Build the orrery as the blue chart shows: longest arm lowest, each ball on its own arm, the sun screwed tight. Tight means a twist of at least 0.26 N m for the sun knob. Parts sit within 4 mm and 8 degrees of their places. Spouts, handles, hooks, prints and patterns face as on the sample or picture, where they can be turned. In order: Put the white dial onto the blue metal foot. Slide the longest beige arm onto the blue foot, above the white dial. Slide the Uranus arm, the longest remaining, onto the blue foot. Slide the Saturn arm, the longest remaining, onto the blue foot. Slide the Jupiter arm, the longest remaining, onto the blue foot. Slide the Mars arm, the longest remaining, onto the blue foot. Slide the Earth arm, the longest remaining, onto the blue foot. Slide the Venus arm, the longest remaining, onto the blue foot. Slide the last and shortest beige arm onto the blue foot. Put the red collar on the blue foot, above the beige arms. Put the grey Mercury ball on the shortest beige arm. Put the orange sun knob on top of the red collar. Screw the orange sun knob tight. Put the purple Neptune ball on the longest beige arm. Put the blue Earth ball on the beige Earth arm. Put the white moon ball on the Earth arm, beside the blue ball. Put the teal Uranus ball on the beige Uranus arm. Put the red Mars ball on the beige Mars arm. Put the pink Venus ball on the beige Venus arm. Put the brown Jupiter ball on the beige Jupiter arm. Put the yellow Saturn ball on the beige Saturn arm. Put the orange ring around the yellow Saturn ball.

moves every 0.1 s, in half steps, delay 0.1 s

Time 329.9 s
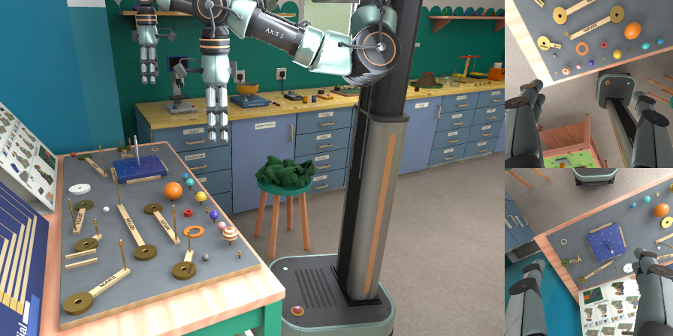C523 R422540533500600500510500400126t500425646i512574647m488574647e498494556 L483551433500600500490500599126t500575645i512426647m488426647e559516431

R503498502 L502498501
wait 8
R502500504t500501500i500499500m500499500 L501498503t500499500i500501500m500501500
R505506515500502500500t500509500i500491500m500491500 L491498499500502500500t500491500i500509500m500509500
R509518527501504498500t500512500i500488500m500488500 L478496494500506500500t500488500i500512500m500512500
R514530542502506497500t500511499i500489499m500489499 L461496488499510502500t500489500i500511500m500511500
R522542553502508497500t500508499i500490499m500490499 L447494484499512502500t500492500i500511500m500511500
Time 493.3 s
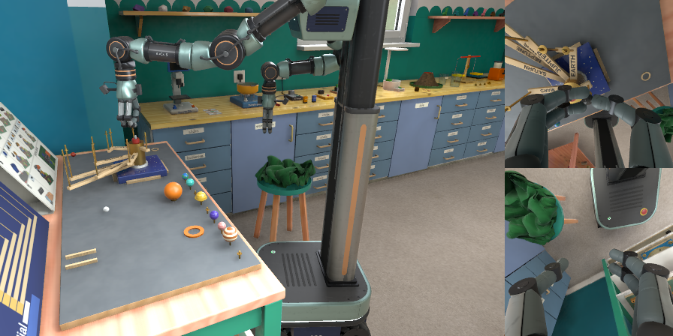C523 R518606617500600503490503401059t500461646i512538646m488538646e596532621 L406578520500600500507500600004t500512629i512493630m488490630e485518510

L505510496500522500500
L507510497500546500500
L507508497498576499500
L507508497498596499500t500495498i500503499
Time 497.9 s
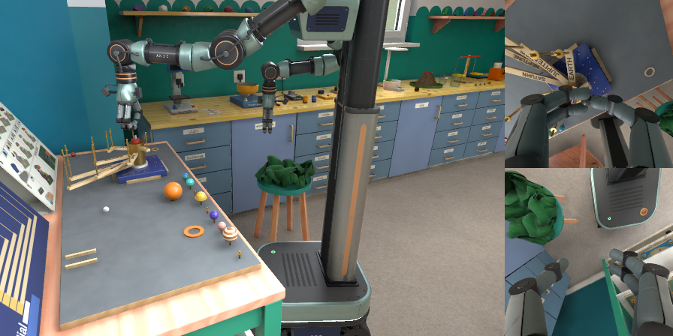C523 R518606618500600503490503401059t500461646i512538646m488538646e596532621 L406580520499600500521500598001t500511628i512494628m488492629e485519510

L508508495500610500500
L506508494500612500500
L506508494498614499500
L506508494498614499500
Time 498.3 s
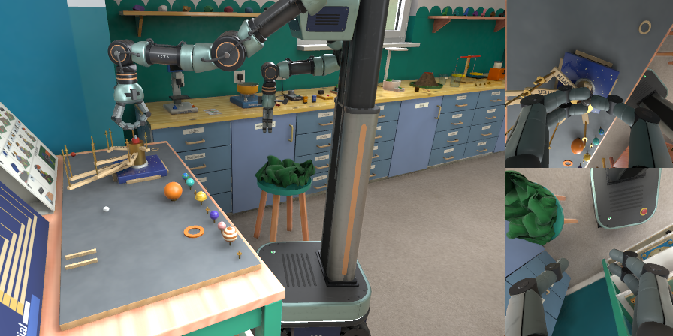C523 R518606618500600503490503401059t500461646i512538646m488538646e596532621 L406581520499600500585501552001t500511628i512493628m488492629e486519510

L506508494498616499500
L504508493501614498500
L504508493501612498500
L504508493499610497500
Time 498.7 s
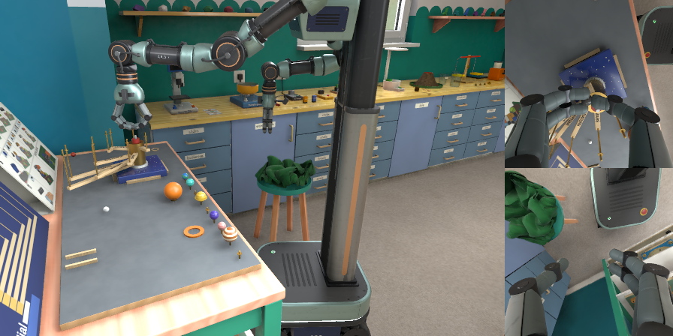C523 R518606618500600503490503401059t500461646i512538646m488538646e596532621 L407581520499600500599501485001t500511628i512493628m488492629e486519510

L504510493498592499500
L504508493498568499500
L504508493500538500500
hold
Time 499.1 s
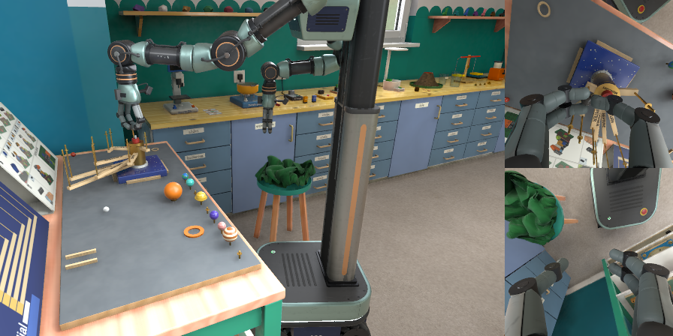C523 R518606618500600503490503401059t500461646i512538646m488538646e596532621 L406581519499600500568501427001t500510628i512493628m488492629e486519509

hold
L506508494499500497500
hold
hold
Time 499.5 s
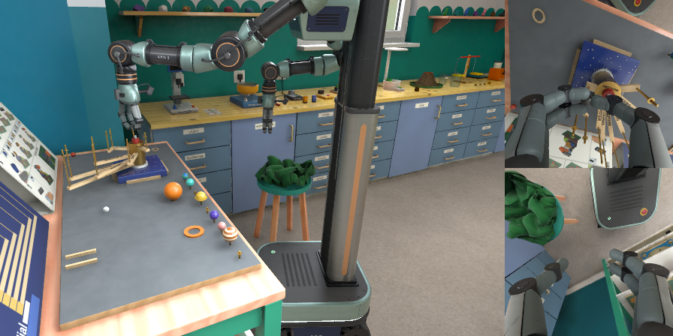C523 R518606618500600503490503401059t500461646i512538646m488538646e596532621 L406581519499600500566501425001t500510628i512493628m488492629e486519509

hold
L504508493
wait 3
L504508493498498499500
L506508494498478499500
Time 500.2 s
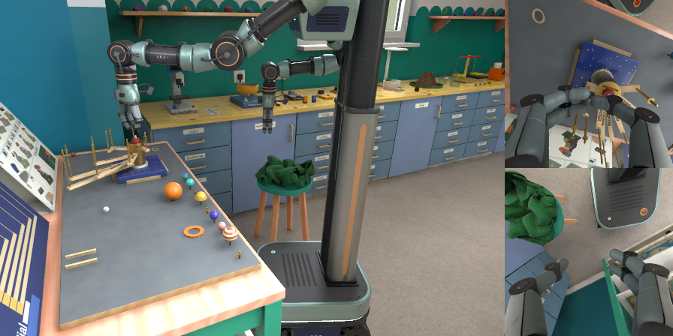C523 R518606618500600503490503401059t500461646i512538646m488538646e596532621 L406581519499600500566501425001t500510628i512493628m488492629e485519509

L506508494501454498500
L506508494501426498500
L505508496501402498500
L507508497499390497500
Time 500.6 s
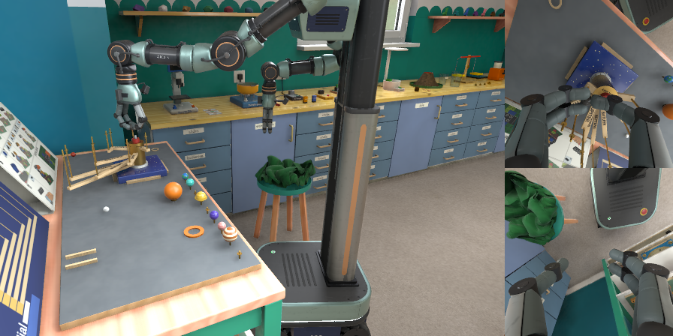C523 R518606618500600503490503401059t500461646i512538646m488538646e596532621 L406581519499600500589501455001t500510628i512494628m488491629e486519509

L507510497499388497500
L507510497501386498500
L505510499501386498500
L507510497501386498500
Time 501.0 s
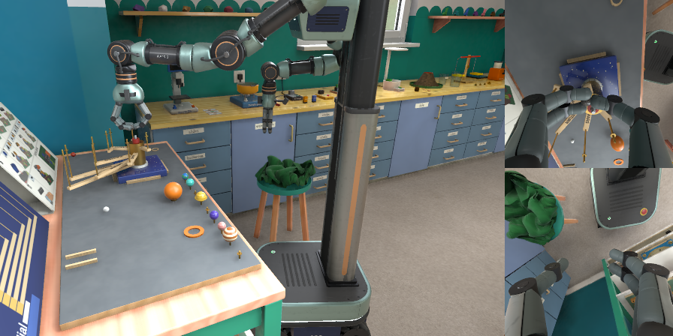C523 R518606618500600503490503401059t500461646i512538646m488538646e596532621 L406581520499600500592501539000t500510628i512495627m488490629e485519510

L505512499501384498500
L505512499501386498500
L507512497501392498500
L507512497501410498500
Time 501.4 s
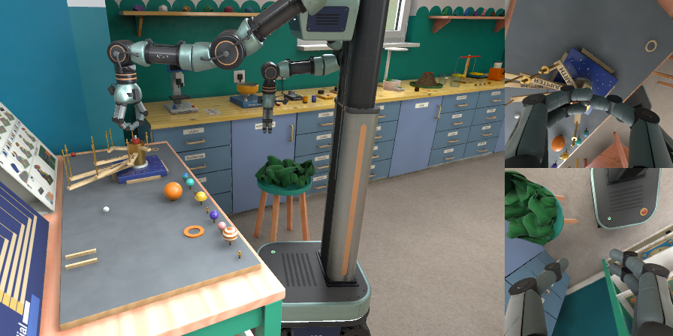C523 R518606618500600503490503401059t500461646i512538646m488538646e596532621 L406581520499600500546500589000t500510628i512496626m488490629e485518510

L507512497501430498500
L507512497499460497500
hold
L509512496501496498500
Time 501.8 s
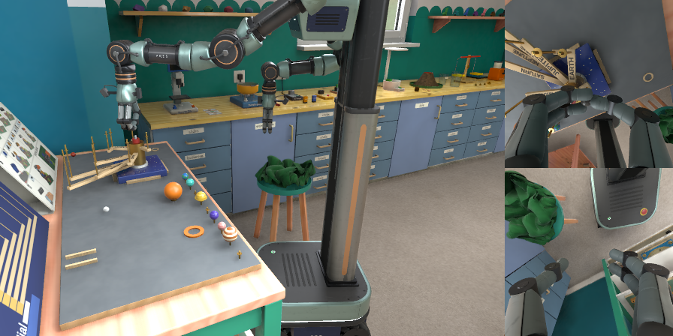C523 R518606617500600503490503401059t500461646i512538646m488538646e596532621 L406581520499600500507500600000t500510628i512497626m488490629e485518510

hold
hold
Li500503500
Lt500495497i500499502m500506498
Lt500502499i500492503m500499500
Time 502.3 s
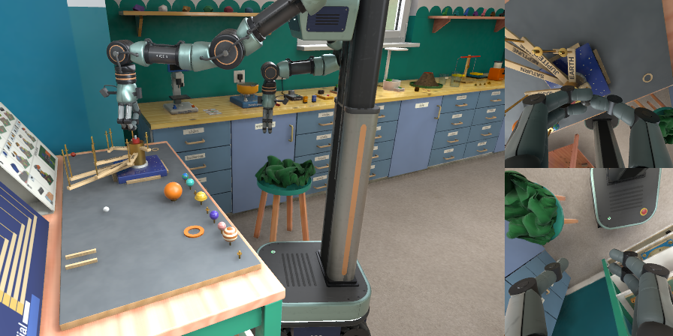C523 R518606618500600503490503401059t500461646i512538646m488538646e596532621 L406581520499600500507500600000t500510628i512497626m488490629e485518510

Lt500507501i500487504m500494501
Lt500507502i500486505m500493502
Lt500506502i500485507m500494502
Lt500503501i500493503m500497501
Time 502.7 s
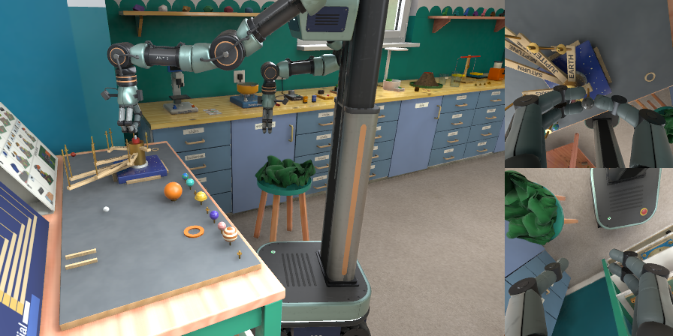C523 R518606617500600503490503401059t500461646i512538646m488538646e596532621 L406583520500600500507500600017t500517630i512484630m488484631e485519509

Lt500501500i500499500m500499500
Lt500499500m500501500
L502490501
L501482498i500501500
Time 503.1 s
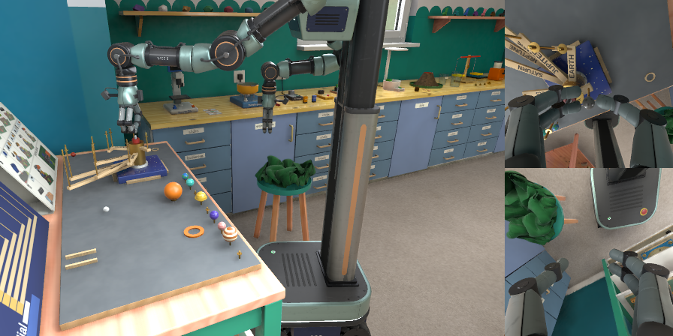C523 R518606617500600503490503401059t500461646i512538646m488538646e596532621 L407582520500600500507500600018t500518630i512482631m488483631e485519509

L503476499
L504474498
L505474496
L509474489
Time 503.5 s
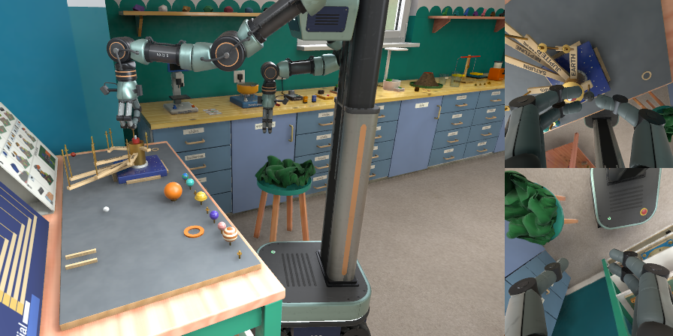C523 R518606617500600503490503401059t500461646i512538646m488538646e596532621 L407577519500600500507500600017t500517630i512483631m488483631e486519510

L523476470
L535478454t500504500i500496500m500496500
L536486452t500513500i500488500m500487500
L532490459t500517504i500480507m500480507
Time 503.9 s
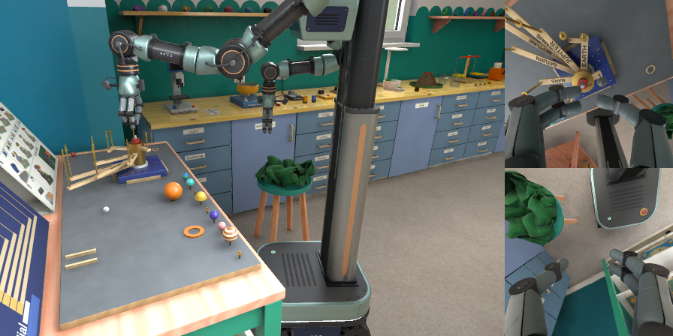C523 R518606617500600503490503401059t500461646i512538646m488538646e596532621 L411574513500600500507500600021t500520630i512481631m488482631e489524508

L526494465t500518511i500476515m500476515
L526498465t500526515i500474514m500474514
L537500450t500528510i500478507m500477507
L552504431t500529504i500476502m500476502
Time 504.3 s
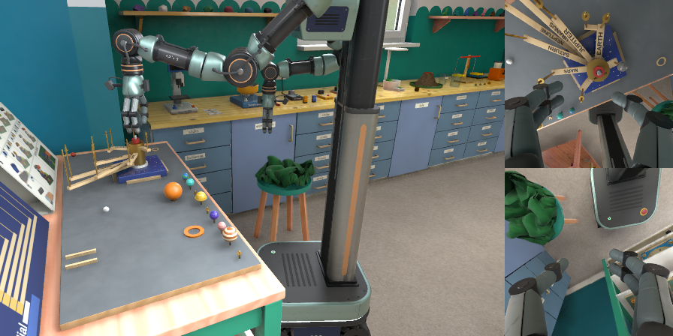C523 R518606617500600503490503401059t500461646i512538646m488538646e596532621 L418573504500600500507500600087t500552645i512448646m488448646e496531503

L563512416t500522501i500482501m500482501
L566520411m500488500
L566530411t500506500i500492500m500493500
L565536413
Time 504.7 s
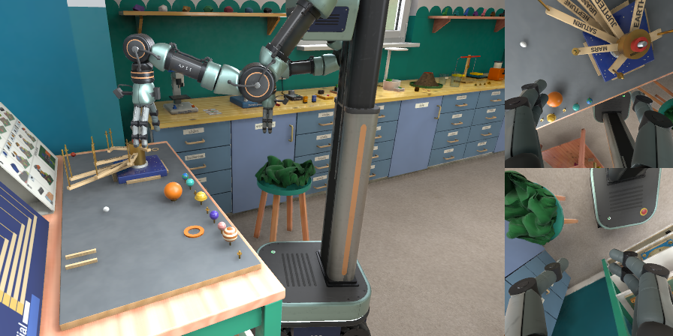C523 R518606617500600503490503401059t500461646i512538646m488538646e596532621 L431577487500600500507500600126t500574646i512429647m488428647e507540490

L564542415
L561546420
L556546424
L547540438
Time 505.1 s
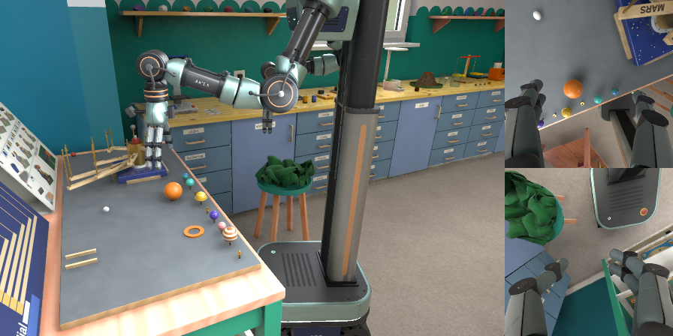C523 R518606617500600503490503401059t500461646i512538646m488538646e596532621 L442585472500600500507500600126t500575646i512426647m488426647e517543477

L534530455
L521518473
L510508487
hold
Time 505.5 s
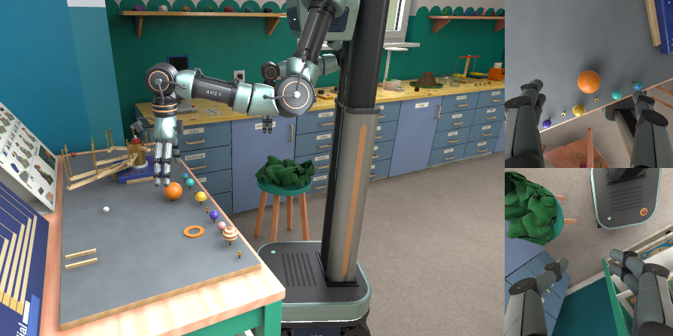C523 R518606617500600503490503401059t500461646i512538646m488538646e596532621 L448591463500600500507500600126t500575646i512426647m488426647e526543468

hold
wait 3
L501498503
hold
hold
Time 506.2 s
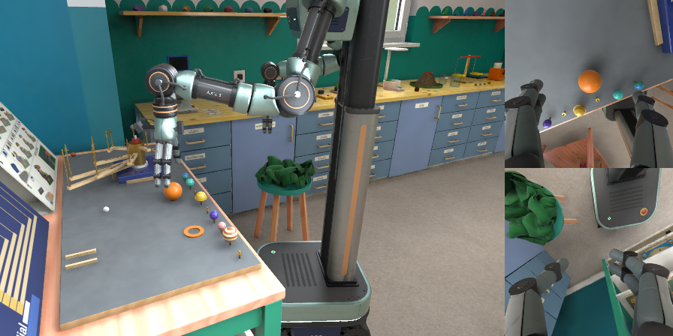C523 R518606617500600503490503401059t500461646i512538646m488538646e596532621 L448591463500600500507500600126t500575646i512426647m488426647e526543468

L502498501
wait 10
L502502501t500492500i500509500m500508500
L502504501t500488500i500512500m500512500
L502506501t500489499i500510499m500510499
L502506501t500491499i500510499m500510499
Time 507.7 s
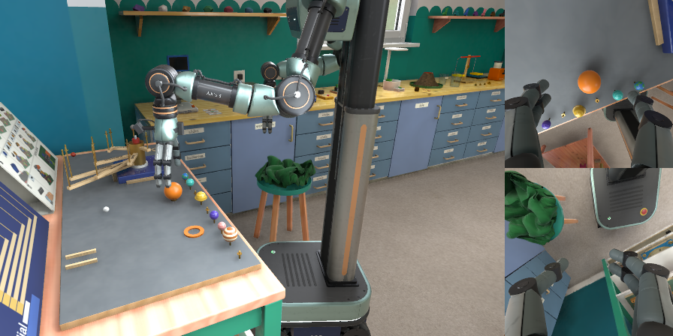C523 R518606617500600503490503401059t500461646i512538646m488538646e596532621 L448592463500600500507500600112t500566646i512436647m488436647e526543468

L502506501t500493500i500511500m500511500
L502504501t500494500i500512500m500512500
L503502499t500494500i500512500m500512500
Lt500494500i500512500m500511500
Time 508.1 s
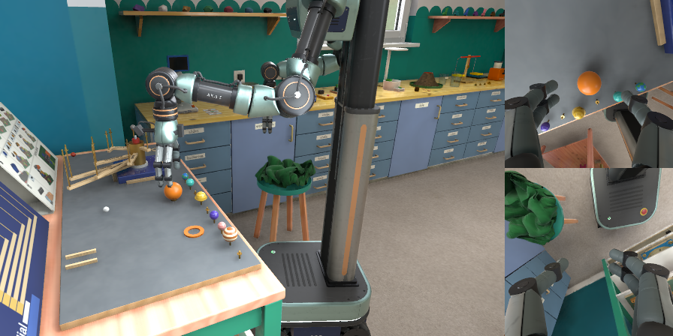C523 R518606617500600503490503401059t500461646i512538646m488538646e596532621 L448593463500600500507500600090t500557646i512449647m488449647e526544468

Lt500493500i500512500m500512500
Lt500492500i500505500m500505500
Lt500491500i500505500m500505500
Lt500491500i500504500m500504500
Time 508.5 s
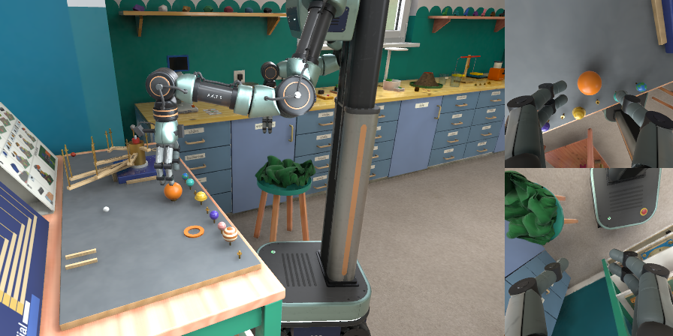C523 R518606617500600503490503401059t500461646i512538646m488538646e596532621 L448593463500600500507500600071t500548646i512460647m488460647e526544468

Lt500491500
Lt500499500i500504500m500504500
Lt500493499i500508499m500508499
Lt500498500i500501500m500502500
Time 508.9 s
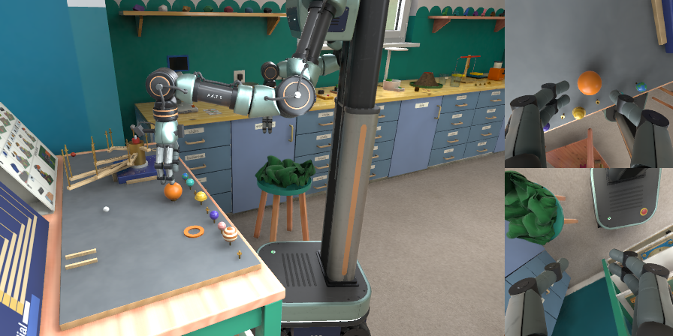C523 R518606617500600503490503401059t500461646i512538646m488538646e596532621 L448593463500600500507500600059t500540646i512465647m488465647e526544468

Lt500490499i500505499m500505499
Lt500499500i500497500m500496500
Lt500501500i500497500
hold
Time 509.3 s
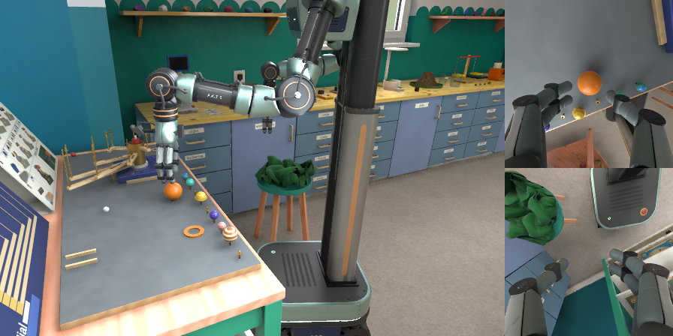C523 R518606617500600503490503401059t500461646i512538646m488538646e596532621 L448593463500600500507500600052t500535645i512466646m488466646e526544468

hold
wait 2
L501508503
L502518504
L502532504
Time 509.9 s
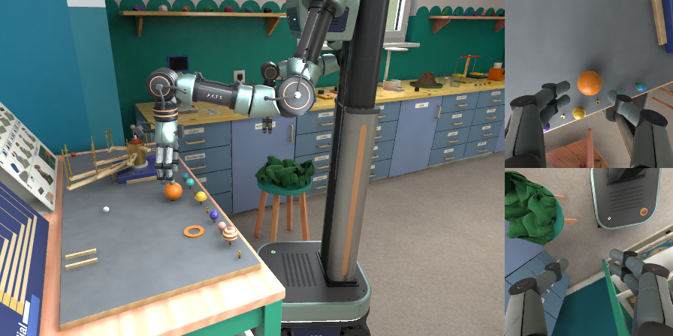C523 R518606617500600503490503401059t500461646i512538646m488538646e596532621 L448594463500600500507500600055t500537645i512465646m488464646e526544468

L502540504
L502540504
L501534503
L502524501
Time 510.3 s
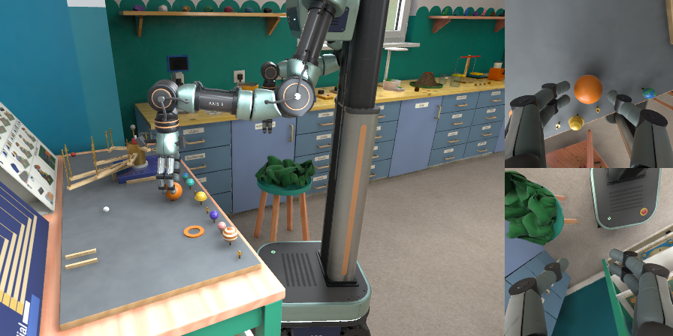C523 R518606617500600503490503401059t500461646i512538646m488538646e596532621 L448602464500600501507499600055t500537645i512465646m488464646e527544471

L502514501
hold
L502500501
hold
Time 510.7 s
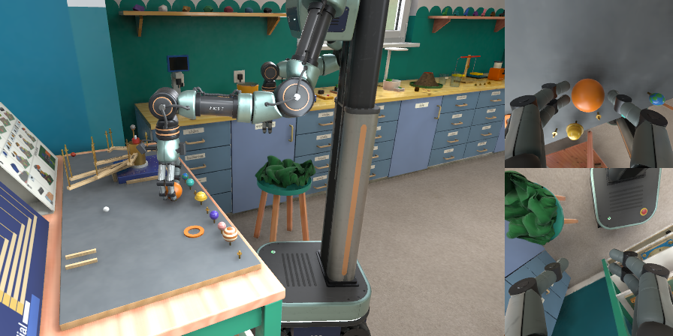C523 R518606617500600503490503401059t500461646i512538646m488538646e596532621 L448605464500600500507500600055t500537645i512465646m488464646e527545472

Lt500495500i500505500m500505500
hold
Lt500495500
Lt500495500i500505500m500505500
Lt500499500i500501500m500501500
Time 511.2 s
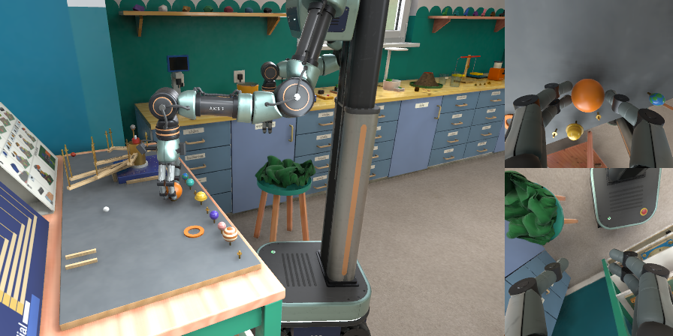C523 R518606617500600503490503401059t500461646i512538646m488538646e596532621 L448605464500600500507500600044t500531646i512470646m488470646e527545472

Lt500492498i500506499m500506499
Lt500483495i500513497m500513497
Lt500476492i500518495m500518495
Lt500480493i500516496m500516496
Lt500481494
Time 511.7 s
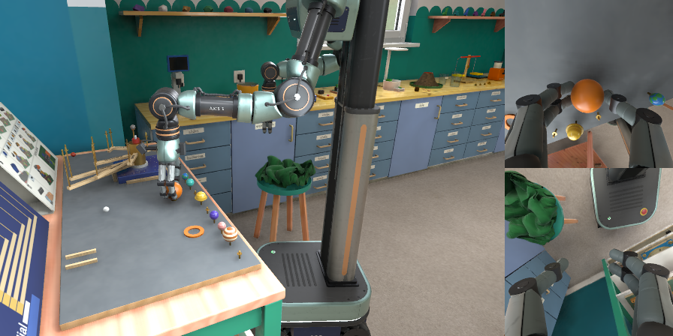C523 R518606617500600503490503401059t500461646i512538646m488538646e596532621 L448605464500600500507500600039t500528645i512472646m488471646e527545472

Lt500484495i500514497m500514497
Lt500485496i500513497m500513497
Lt500486497i500512498m500512498
L502494501t500487497i500511498m500511498
L502488501t500488497i500510498
L502476501i500509498m500510498
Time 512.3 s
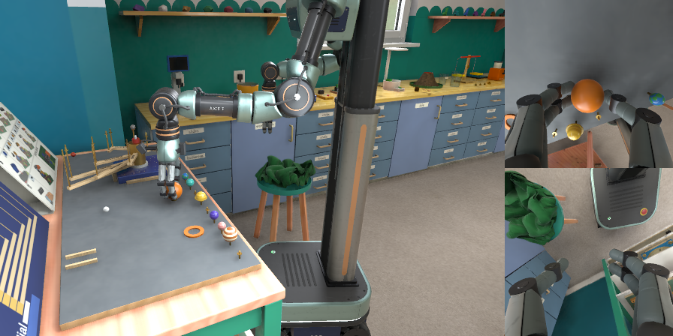C523 R518606617500600503490503401059t500461646i512538646m488538646e596532621 L448605464500600500507500600040t500528645i512472646m488471646e527545472

L498462503t500489497m500509498
L490444513t500490497i500508498
L478428529m500508498
L472426539t500490498
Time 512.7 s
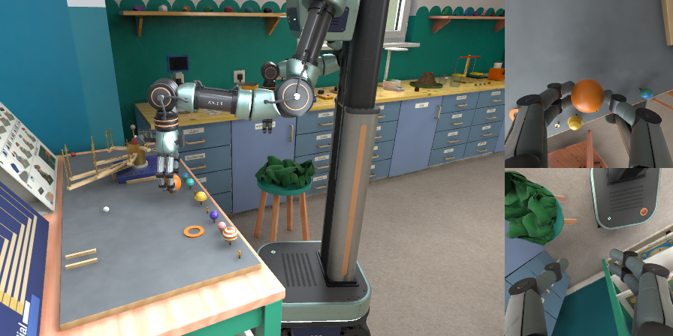C523 R518606617500600504490503401059t500461646i512538646m488538646e596532621 L447598465500600500507500600040t500529645i512472646m488471646e526544471

L472438539
L477456533
L483470525
L481468528
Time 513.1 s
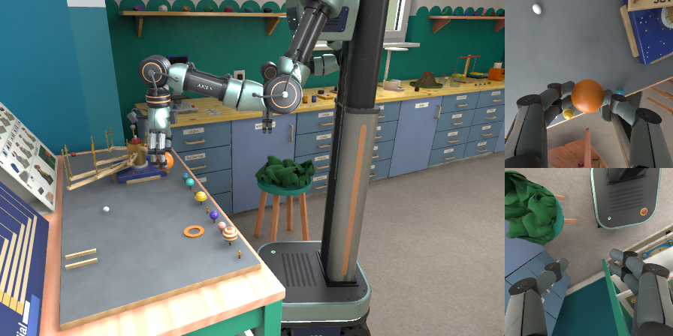C523 R518606617500600503490503401059t500461646i512538646m488538646e596532621 L441586472500600500507500600040t500529645i512472646m488471646e519543476

L471456541
L456446560
L445442572i500507499m500507499
L438442582
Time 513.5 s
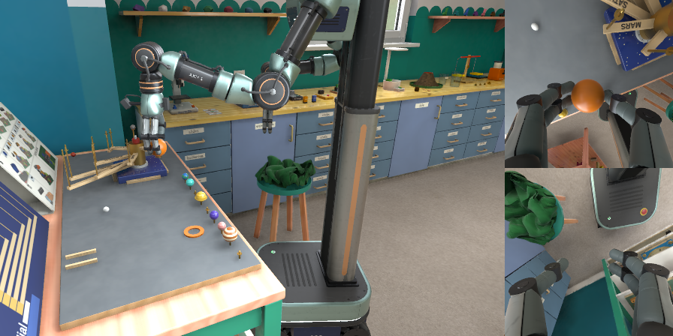C523 R518606617500600504490504401059t500461646i512538646m488538646e596532621 L433577482500600500507500600040t500529645i512472646m488471646e507540488

L437450584t500490498
L443462578
L454474563t500492498
L465484546i500507499
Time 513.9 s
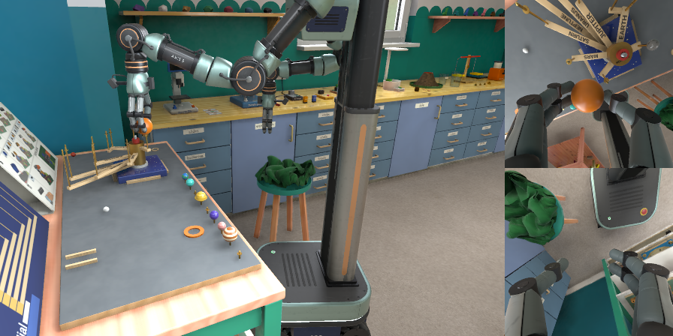C523 R518606617500600503490503401059t500461646i512538646m488538646e596532621 L422568497500600500507500600040t500529646i512472647m488471647e498533498

L476490532m500507499
L476498532t500493498i500506499
L469504542
L468510544m500506498
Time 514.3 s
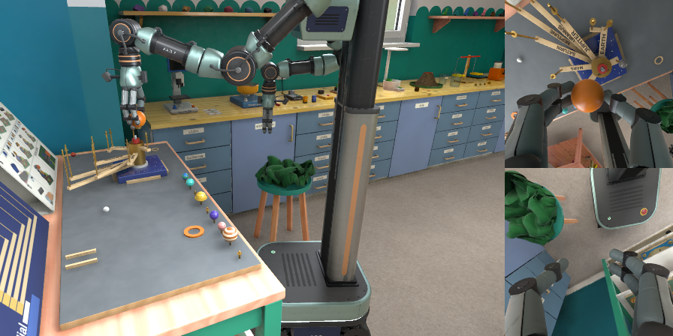C523 R518606617500600503490503401059t500461646i512538646m488538646e596532621 L414567506500600500507500600041t500529645i512472647m488471647e491526505

L481518528
L493520512t500492498i500506498
L499512502t500491498i500507498m500507499
L501504498t500490498m500508499
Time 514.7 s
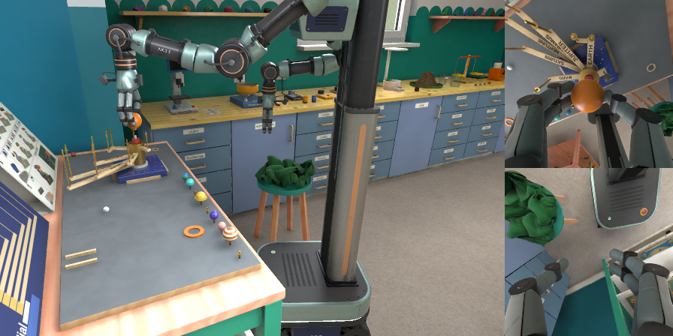C523 R518606618500600503490503401059t500461646i512538646m488538646e596532621 L410570512500600500507500600041t500529645i512472647m488471646e489524506

Lt500489497i500508498
L503500499
Lt500490497
hold
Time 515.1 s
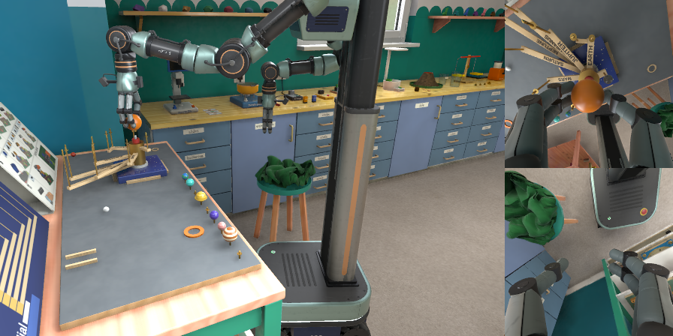C523 R518606617500600503490503401059t500461646i512538646m488538646e596532621 L410571512500600500507500600040t500529645i512472646m488471647e489524506

Lt500491498
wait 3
L503498499
hold
hold
L503506499i500507499
L502514501
